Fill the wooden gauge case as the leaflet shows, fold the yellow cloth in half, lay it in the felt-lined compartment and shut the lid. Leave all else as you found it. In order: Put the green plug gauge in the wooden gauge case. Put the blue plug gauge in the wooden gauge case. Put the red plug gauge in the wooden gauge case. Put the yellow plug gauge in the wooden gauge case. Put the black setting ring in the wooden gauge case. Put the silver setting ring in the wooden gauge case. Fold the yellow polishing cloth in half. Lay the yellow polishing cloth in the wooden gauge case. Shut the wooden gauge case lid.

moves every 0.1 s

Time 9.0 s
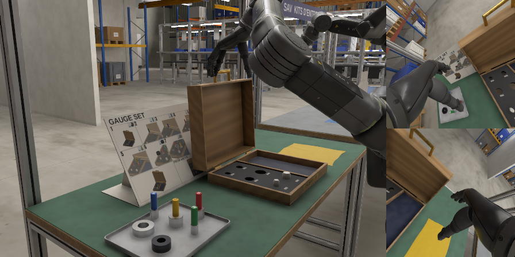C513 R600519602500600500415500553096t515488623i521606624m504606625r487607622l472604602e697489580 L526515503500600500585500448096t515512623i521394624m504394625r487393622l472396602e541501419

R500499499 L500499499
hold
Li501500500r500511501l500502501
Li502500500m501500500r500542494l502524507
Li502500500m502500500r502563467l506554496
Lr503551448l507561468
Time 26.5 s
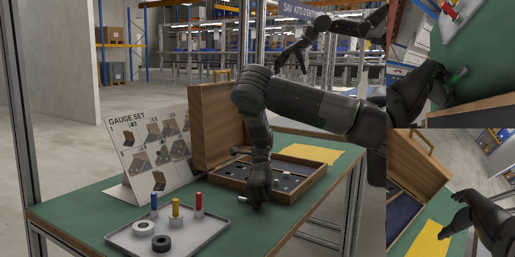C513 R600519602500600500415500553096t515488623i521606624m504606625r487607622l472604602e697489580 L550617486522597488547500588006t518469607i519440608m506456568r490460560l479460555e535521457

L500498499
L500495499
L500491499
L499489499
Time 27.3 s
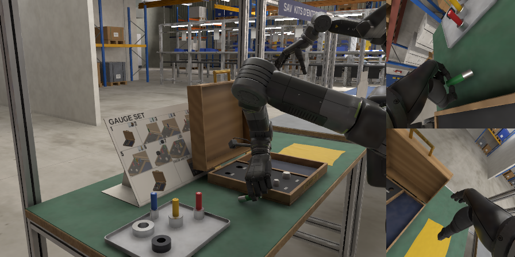C513 R600520602500600500415500553096t515488623i521606624m504606625r487607622l472604602e697489580 L549610487523597488547500588006t518469606i519440608m507456567r490459560l479459554e536517455

L495482501t500497498m500499498r500499498l500500499
L495483501t500496498i501506497m500499498r500499498l500500498
L494484502m500499498r500499498
L492485503t500496497i501507496m500500498r500499498l500499498
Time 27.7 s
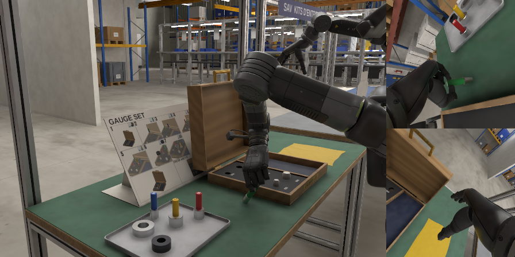C513 R600519602500600500415500553096t515488623i521606624m504606625r487607622l472604602e697489580 L546603488523597488547500588006t518468607i518440608m507455565r490458558l478459552e537513453

L490486504
L489488505
L488490505t500496498m500500499
L487493505
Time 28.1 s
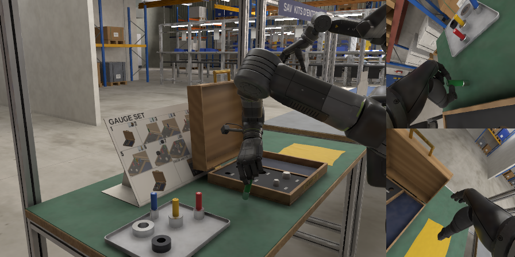C513 R600520602500600500415500553096t515488623i521606624m504606625r487607622l472604602e697489580 L542598490523597488547500588005t518468606i518440608m507455563r490457556l478458551e537512452

L490496503
hold
L499499499
hold
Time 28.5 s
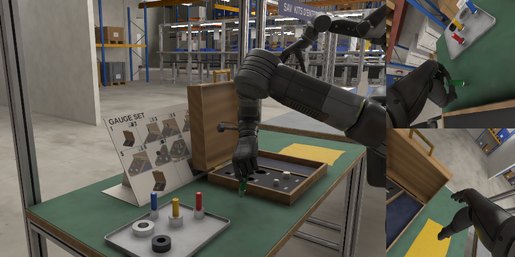C513 R599520602500600500415500553096t515488623i521606624m504606625r487607622l472604602e697489580 L539598491523597488547500588005t518468607i518440608m507455563r490457556l478458551e537512453

hold
L500500499500502499500
L499501499499504498500
L498502498498506497500
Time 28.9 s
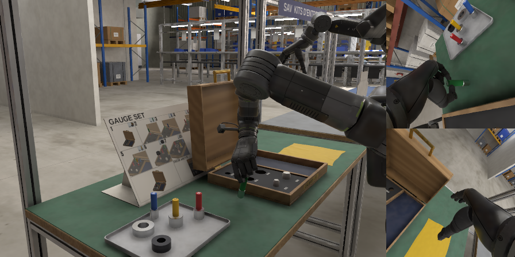C513 R599520602500600500415500553096t515488623i521606624m504606625r487607622l472604602e697489580 L539598491524596486550500586005t518468607i518440608m507455563r490457556l478458551e537513453

L497502498497508496500e502501507
L496502498496511495500
L496502499495512495500
L495502499494513495500
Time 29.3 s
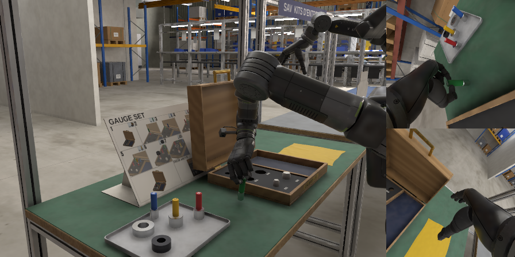C513 R599519602500600500415500553096t515488623i521606624m504606625r487607622l472604602e696489580 L537600491528593475563501577005t518468607i518440608m507455563r490457556l478458551e538513455

L495502499494512495500
L497502498495510496500
L498502498497508497500
L499503498498505499500
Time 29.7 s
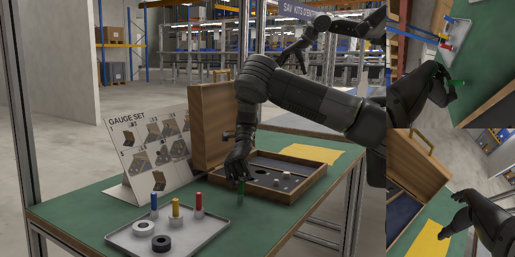C513 R599520602500600500415500553096t515488623i521606624m504606625r487607622l472604602e696489580 L536601490529589466573502568005t518468607i518440608m507455563r490457556l478458551e538515458

L499504499499503500500
L499504499
L500503499
hold
hold
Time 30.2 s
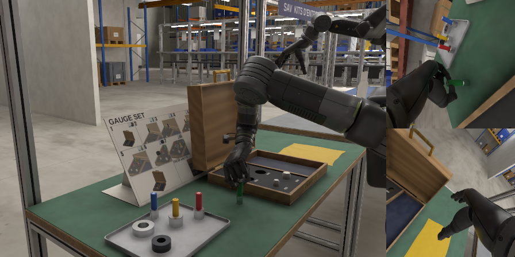C513 R600519602500600500415500553096t515488623i521606624m504606625r487607622l472604602e696489580 L535602490528589464575503567005t518468606i518440608m507455563r490457556l478458551e537517459

hold
L501501498500500499500t500498499i501504499
Lt500500501i500501500
L501500499t500501500i500499500
L500500499t500502500i500498500
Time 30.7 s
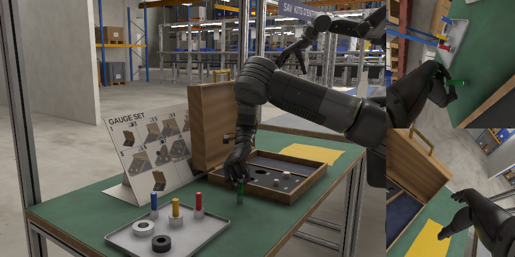C513 R599520602500600500415500553096t515488623i521606624m504606625r487607622l472604602e696489580 L535602490529589464575502566007t518469607i518439608m507455563r490457556l478458551e537517459

Lt500503500i500498499
Lt500504501i500498500
Lt499508500i499491500m500501504r500501502l501502502
Lt498512501i498487500m500502507r500502506l501502503
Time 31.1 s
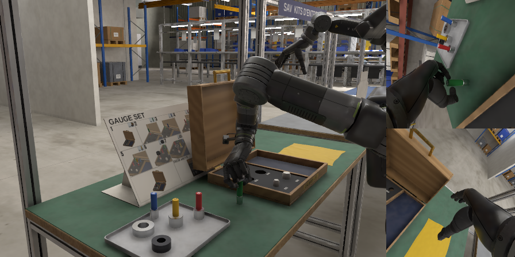C513 R599519602500600500415500553096t515488623i521606624m504606625r487607622l472604602e696489580 L535602490529589464575502567016t517476607i517433608m507456565r490458557l479459552e537517459

Lt498510501i498488500m500501509l501502506
Lt498506500r500501503
Lt499502499m500499504r500500502l500501503
Lt500500499i500499500r500500502l500500502
Lm500500502l500500502
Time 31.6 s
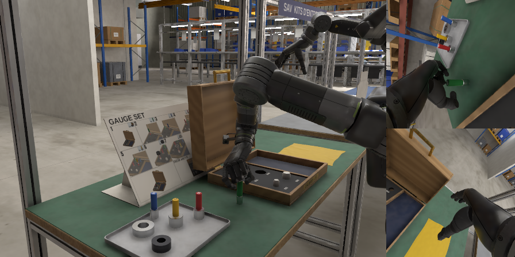C513 R599519602500600500415500553096t515488623i521606624m504606625r487607622l472604602e696489580 L535602490529589464575502567029t516484607i516423608m507456573r490459563l479461558e537517459

Lr500500502
L501498499r500500502l500500501
hold
L500498499
L500498498
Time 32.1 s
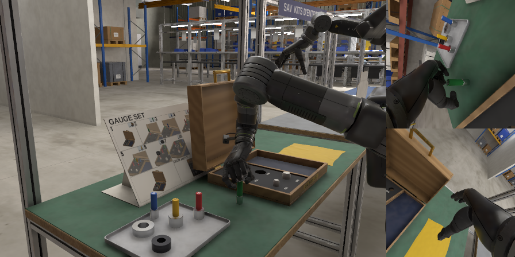C513 R600519602500600500415500553096t515488623i521606624m504606625r487607622l472604602e696489580 L535602490529589464575502567029t516483607i516423608m507457574r490459566l479461559e537517459

L500496498
L501492499
L500484499
L500473499
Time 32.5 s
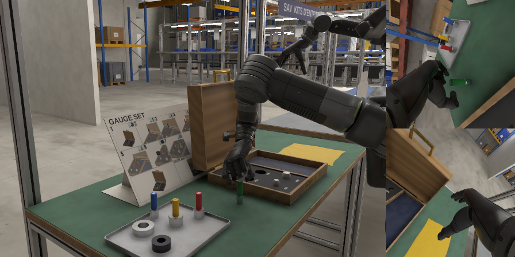C513 R599520602500600500415500553096t515488623i521606624m504606625r487607622l472604602e696489580 L535599490529589464575502567029t516483607i516423608m507457574r490459566l479461559e538515458

L500469499
L501472499
L500481499
L500491499
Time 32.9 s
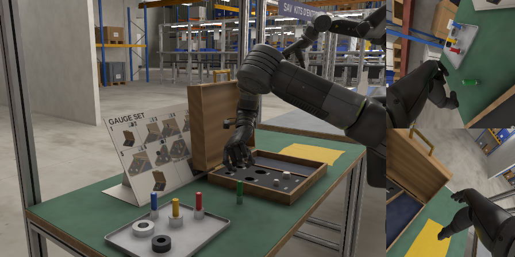C513 R600519602500600500415500553096t515488623i521606624m504606625r487607622l472604602e696489580 L535588490529589464575502566029t516483607i516423608m507457574r490459566l479461559e539509455

hold
hold
Lt500501501i500499502
Lt502505508i500493510m499499512
Lt503514515i502482516m498485535
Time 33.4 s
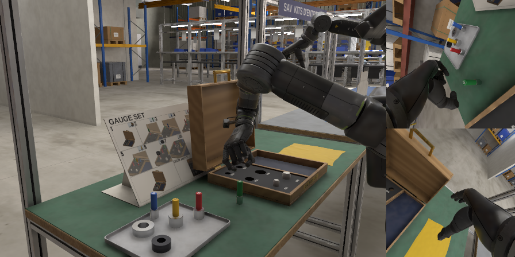C513 R599519602500600500415500553096t515488623i521606624m504606625r487607622l472604602e696489580 L535588490529589464575502567031t516485609i516420612m506457577r490459566l479461559e539509455

Lt499522514i505476513m499463546
Lt497523507m501443536
Lt499514502i506494501m502458517
Lt500506500i504497500m501474502
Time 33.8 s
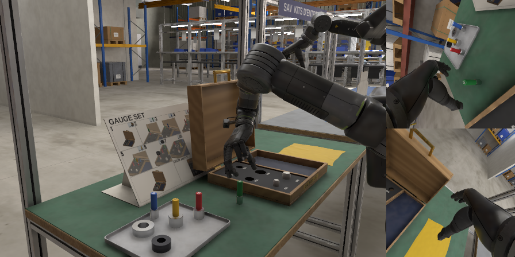C513 R599519602500600500415500553096t515488623i521606624m504606625r487607622l472604602e696489580 L535588490529589464575502567094t515510623i521397625m506405626r490459566l479461559e539509455

Lt500502500m500488499
hold
hold
L500499499504503502500t500493501i500506501m500504500e501494494
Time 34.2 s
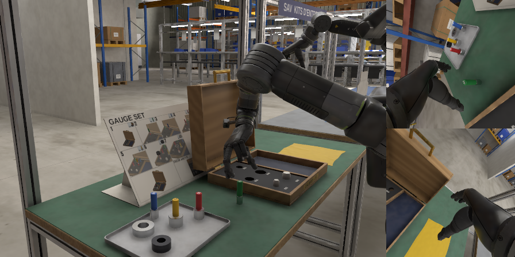C513 R599519602500600500415500553096t515488623i521606624m504606625r487607622l472604602e696489580 L535588490529589464575502567096t515512623i524394624m506394625r490459566l479461559e539509455

L499500499509505504500t500489501i500511501m500510500
L500500499513508506500t500488501i500514501m500513500
L500501499515510507500t500488500i500512500m500512500
L500500499515511507500t499488500i500511500m500512500
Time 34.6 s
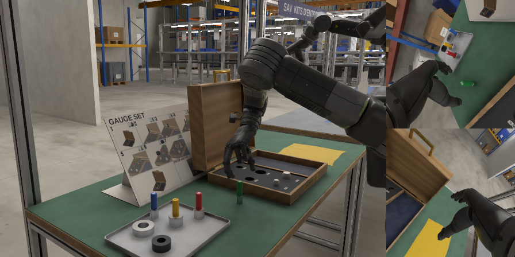C513 R600519602500600500415500553096t515488623i521606624m504606625r487607622l472604602e696489580 L535589491517596479582498557072t515496624i524411626m506409625r490459566l479461559e539505445

L500501498514511507500t499487500i500511500m500512500
L500501498513512508500t500487500i500512500m500512500
L500502499512511508500t500489500i500512500m500512500e500494480
L501503499510509507500t500499500i500501500m500501500
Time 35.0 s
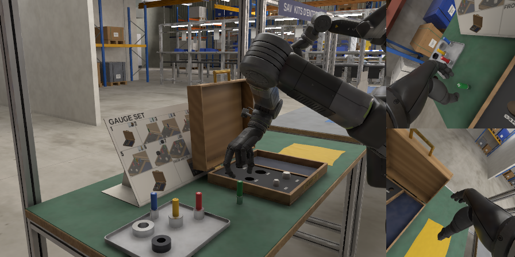C513 R600520602500600500415500553096t515488623i521606624m504606625r487607622l472604602e696489580 L534590492505600493590498543045t515483624i524424626m506422625r490459566l479461559e539503439

L501503499507506505500t500495499i500502499m500503499r500500499l500500499
L500502499504504502500t500498500i500502500m500504500r500500501l500500501
Lt500496500m500505500
L500500499500500500500t500501500i500499500m500499500l500500501
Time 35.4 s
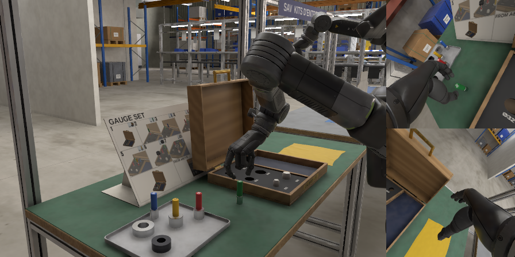C513 R600519602500600500415500553096t515488623i521606624m504606625r487607622l472604602e696489580 L534591492500600500593500537038t515480624i524427625m506426625r490460566l478461560e539503436

Lt500495500i500502500m500501500r500500499l500500499
Lt500499500i500501500r499500500l501500500
L500501499t500497500i500503500r500500499l501500499
L501511499t500497500i500504500m500503500r500500501l501500500e493514503
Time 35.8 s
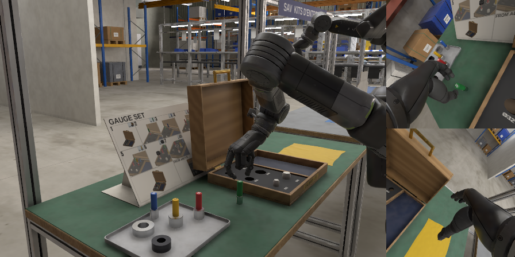C513 R600519602500600500415500553096t515488623i521606624m504606625r487607622l472604602e696489580 L534591492500600499593500538035t515477624i524428625m506427625r490460566l479461560e539504436

L501522500t500496500i500505500m500504500e488525506
L501529500t500496500i500505500m500504500e487528507
L500529500501500501500t500496500i500505500m500504500e488530506
L500522499t500496500i500505500m500504500e491523503
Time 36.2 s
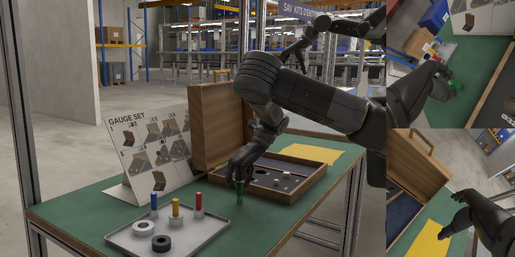C513 R599520602500600500415500553096t515488623i521606624m504606625r487607622l472604602e696489580 L534602492500600500593500538025t515473624i524434625m506432625r490460567l479461559e534515439

L501513499t500496500i500505500m500504500e495513502
L501505499t500496500i500505500m500504500
Lt500496500i500505500m500504500
Lt500496500i500505500m500504500
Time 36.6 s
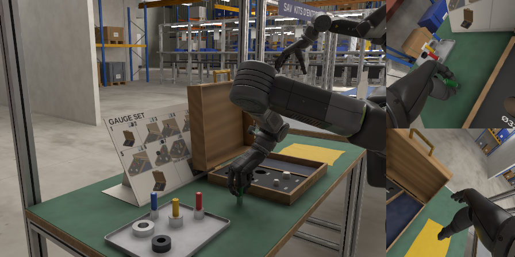C513 R600519602500600500415500553096t515488623i521606624m504606625r487607622l472604602e697489580 L534606492500600500593500538015t515468624i524440626m506437625r490460567l479461560e532518439

Lt500496500i500501500m500504500
Lt500501500m500504500
Lt500499499i499502499m501500500
Lt500493498i499506498m500502499r500500499l500500499
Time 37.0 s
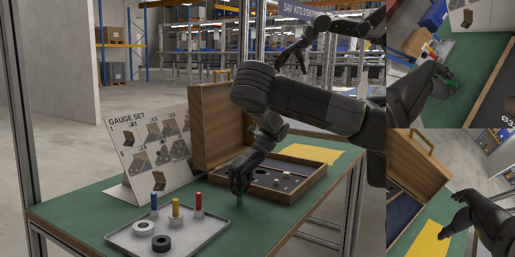C513 R599520602500600500415500553096t515488623i521606624m504606625r487607622l472604602e696489580 L535606492500600500593500538013t515468624i524441626m506440625r490460567l479461559e532518439

Lt501487496i499508498m500503498r500500497l500500497
L500498499m500504498
L500491500t502488497m500505498r500500497l501500497
L499483504500501500500r500500497l501500497
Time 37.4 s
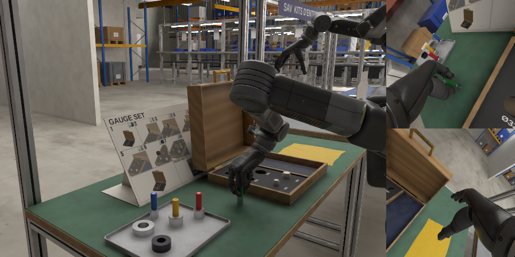C513 R599520602500600500415500553096t515488623i521606624m504606625r487607622l472604602e697489580 L534605492500600500593500538010t515466624i525442626m506440625r490460563l479461557e533518439

L498477516500502500500r500500497
L497474529500503500500i498507497r500500497l500500498
L496473540500504500500t502487496i498508497m499506497r500500497l500500498
L494474546500505500500t502486495m499507497e510490529
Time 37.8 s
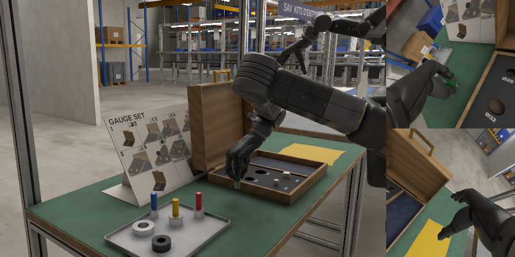C513 R600519602500600500415500553096t515488623i521606624m504606625r487607622l472604602e697489580 L533595503500600500594500534010t515466624i524442626m506440625r491460560l479461554e535513444

L494478550500508500500t503485495i498509497r500499497l500499498e511492532
L494484552500510500500e510499533
L495495552501512500500e509506534
L495505548501511500500t502486495r499499499l500499499e508511532
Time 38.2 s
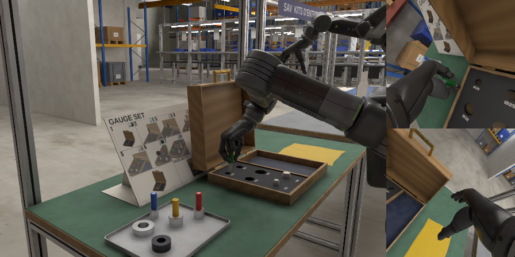C513 R600520602500600500415500553096t515488623i521606624m504606625r487607622l472604602e696489580 L530589525500600499598500521009t515465624i525442626m506440625r491459557l479460552e539513458

L496509536501508500500
L497510522501505501500
L498505510r500498499l500499500
L500503503501501500500
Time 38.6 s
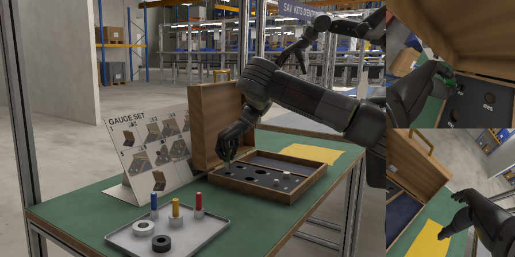C513 R599519602500600500415500553096t515488623i521606624m504606625r487607622l472604602e696489580 L529593537500600500599500513009t515465624i525442626m506440625r490457556l478458551e541517467

hold
hold
hold
L501500500501500501500
L503502502501500502500
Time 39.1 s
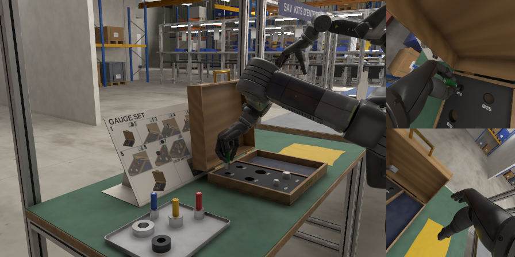C513 R599519602500600500415500553096t515488623i521606624m504606625r487607622l472604602e696489580 L529593537500600500599500513009t515465624i525442626m506440625r490457556l478458551e541517467

L503505502501500502500
L503507501501500502500
L501509499
L500510499
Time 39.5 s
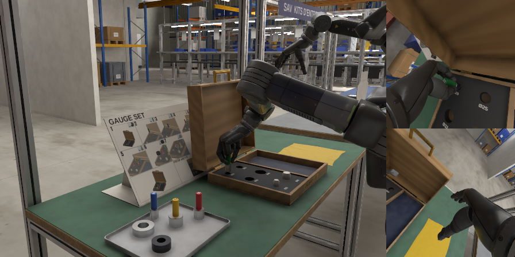C513 R600520602500600500415500553096t515488623i521606624m504606625r487607622l472604602e696489580 L530596538497600501599503513009t515465624i525442626m506440625r490457556l478458551e541519468

L500512498
L501513499
L501516499e496516502
L501514499m500509497e495518501
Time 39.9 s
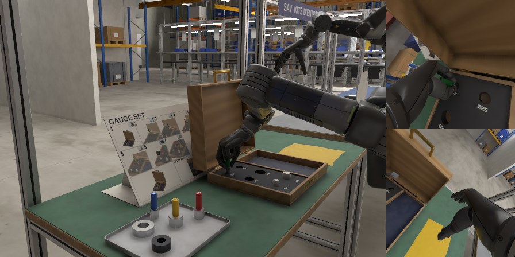C513 R600519601500600500415500553096t515488623i521606624m504606625r487607622l472604602e696489580 L530600538496600502599503513007t515464623i524446625m505438625r490457556l478458551e540522469

L501512499t501488496i499504498m501509496
L501511499t501487496i498505498m501509497
hold
hold
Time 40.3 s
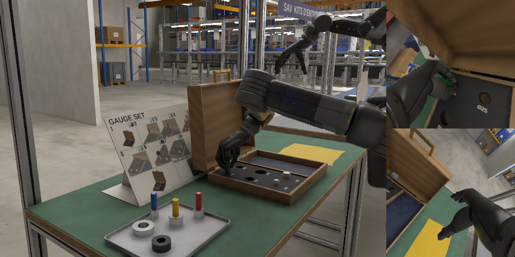C513 R600519601500600500415500553096t515488623i521606624m504606625r487607622l472604602e696489580 L529601538496600502599504513008t517464624i523446624m506437625r490457556l478458551e539525469

hold
hold
Lm499512495
hold
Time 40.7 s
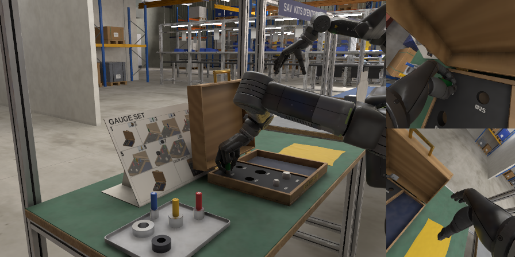C513 R599520602500600499415500553096t515488623i521606624m504606625r487607622l472604602e696489580 L530604538497600501599503513005t517462623i522448624m507436626r490457556l478458551e539526469

hold
Lt499494498i500501499m500507497
Lt500499500i500501500m500501500
Lt500501500i500499500m500499500
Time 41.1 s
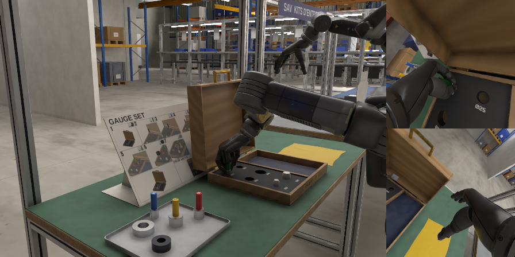C513 R599519602500600500415500553096t515488623i521606624m504606625r487607622l472604602e697489580 L530603538497600502599503513006t518462623i523448624m506435626r490457556l478458551e539526469

Lt500502500i500498500m500499500
Lt499503500i500498500m500499500
Lt499503500i500497500m500498499
Lt499509501i501488501m500493499r500501502l500501501
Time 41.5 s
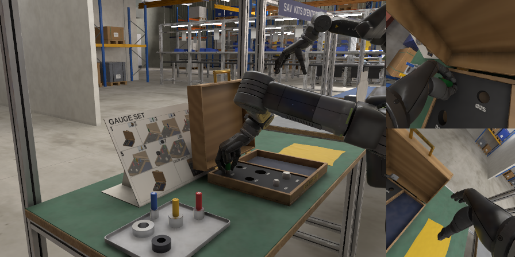C513 R600519602500600500415500553096t515488623i521606624m504606625r487607622l472604602e696489580 L530603538497600501599503513013t517466624i523444624m506432626r490457556l478458551e539526469

Lt498512501i500482501m500491499r500503506l501502505
Lt498511501i500484501m500495500r500501504l500501504
Li500493500m500500499r500503504l501502504
Lt499503500m500502500r500501505l501502503
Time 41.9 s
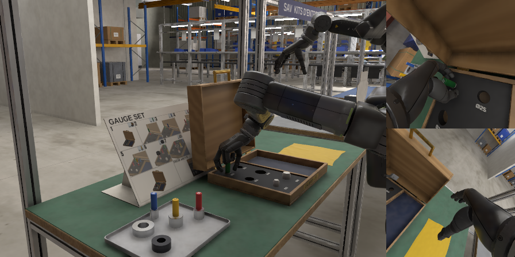C513 R599519602500600500415500553096t515488623i521606624m504606625r487607622l472604602e696489580 L530603538497600501599503513036t516477625i523427625m506426626r490459561l478460555e539526469

Ll501501503
Lm500501500
Ll500500501
Lr500500501l500500501
Ll500500501
hold
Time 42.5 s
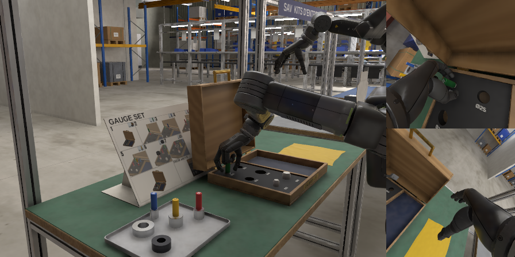C513 R599519602500600500415500553096t515488623i521606624m504606625r487607622l472604602e696489580 L530603538497600501599503513036t515478625i524428625m506428625r490460566l479461559e539526469

L500498499
L500496499
L500493499
L500490498
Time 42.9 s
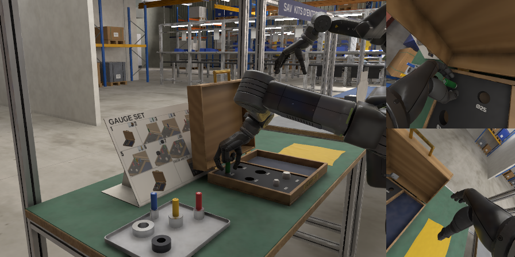C513 R599519602500600500415500553096t515488623i521606624m504606625r487607622l472604602e696489580 L530602538497600501599503513036t515478625i524428625m506428625r490460566l479461559e539525469

L500484498
L500473499
L499467495500502500500
L494470486500505500500
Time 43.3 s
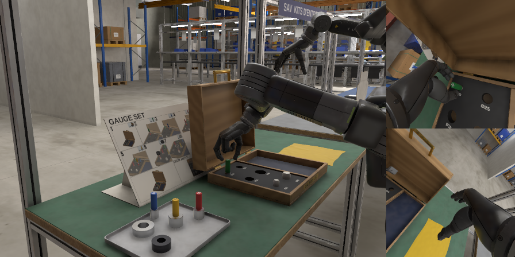C513 R600520602500600500415500553096t515488623i521606624m504606625r487607622l472604602e696489580 L529591537497600501599503511036t515478625i524428625m506428625r490460566l479461559e539520466

L487476473500509500500e491483465
L479478462500512499500e488483448
L472480454499514499500e488487439
L467487453499516499500e489497434
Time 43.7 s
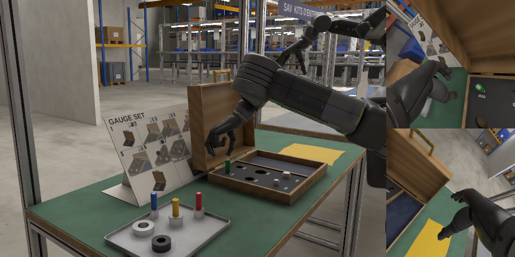C513 R599520602500600500415500553096t515488623i521606624m504606625r487607622l472604602e696489580 L520583521498600501600502493036t515478625i524428625m506428625r490460566l479461559e535514446

L464489456500516500500e493502436
L462495457499515500500e496509441
L461498458499514500500e500511445
L459500458500512499500e503512449
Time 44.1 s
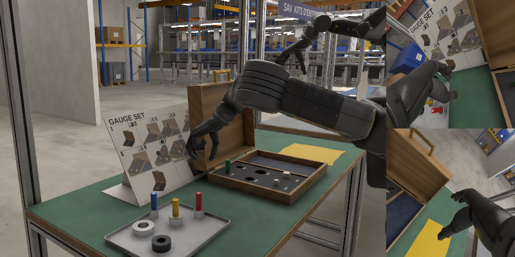C513 R599520602500600499415500553096t515488623i521606624m504606625r487607622l472604602e696489580 L504581504499600501596501472036t515478625i524428625m506428625r490460566l479461559e533517421

L459502459500511499500
L458505458500510500500
L460506458499509500500
L460506458500507500500e507512472
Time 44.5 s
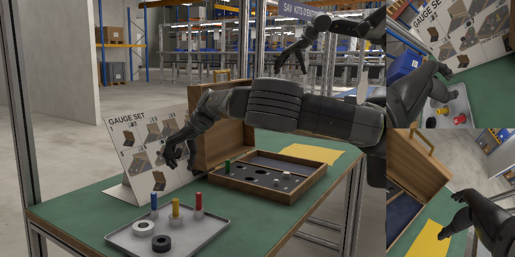C513 R599519601500600500415500553096t515488623i521606624m504606625r487607622l472604602e696489580 L485584484500600500591500458036t515478625i524428625m506428625r490460566l479461559e537524401

L461507459500506500500
L462509459500506500500
L467510463500506500500
L476510473500505500500
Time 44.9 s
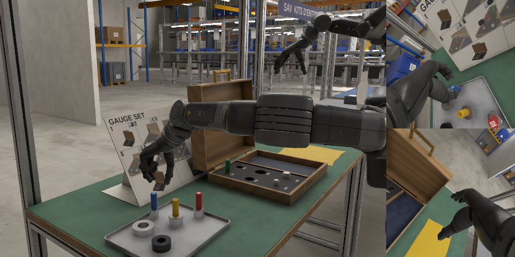C513 R599519601500600500415500553096t515488623i521606624m504606625r487607622l472604602e696489580 L472588470501600500587499451036t515478625i524428625m506428625r490460566l479461559e538529395

L486508483
L495503493500501501500
hold
hold
